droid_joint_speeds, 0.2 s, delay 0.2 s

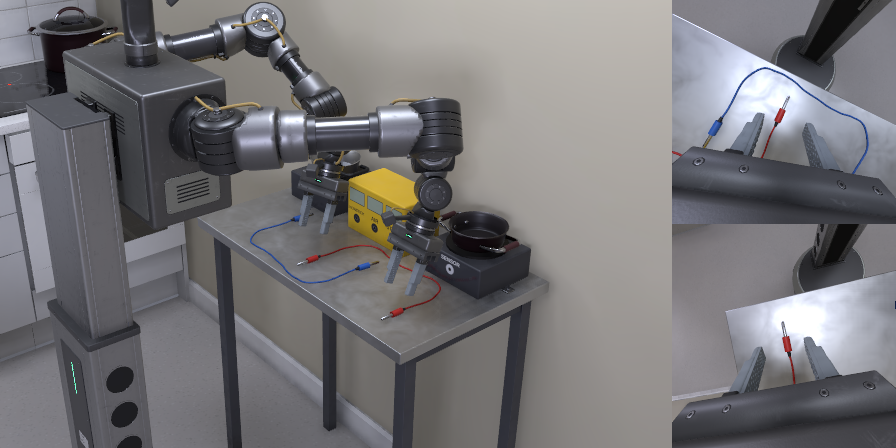R joints 98 41 -129 99 -70 20 142, 418 -364 77, -39 0 -92, -2 100 0, 55. L joints 102 -13 -132 85 -36 35 -152, 417 -58 92, -36 -8 -93, -23 97 0, 54. Torso joints 845. Base. Camera -703 -1605 1063, 54 71 -45, 79 -61 0

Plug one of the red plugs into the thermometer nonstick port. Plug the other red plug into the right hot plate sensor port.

[-0.02, -0.01, -0.01, -0.01, 0.02, -0.01, 0.00, 0.50, -0.02, 0.00, -0.01, -0.02, -0.01, -0.01, -0.01, 0.50, 0.011, 0.000, 0.000, 0.00]
